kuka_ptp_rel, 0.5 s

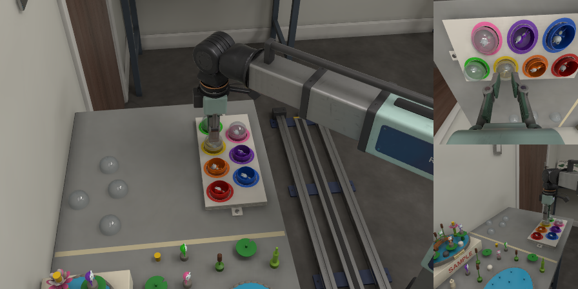R joints 83 88 102 103 1 -87 -43, 131 -664 69, 2 -2 -100, 65 76 0, 23. Torso joints 624. Base. Camera 720 -101 861, -51 -48 -72, -68 73 0

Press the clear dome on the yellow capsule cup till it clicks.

PTP_REL {A1 -0.05, A2 -0.40, A3 0.3, A4 0.2, A5 -0.12, A6 0.34, A7 0.08}
GRIP(0.5)
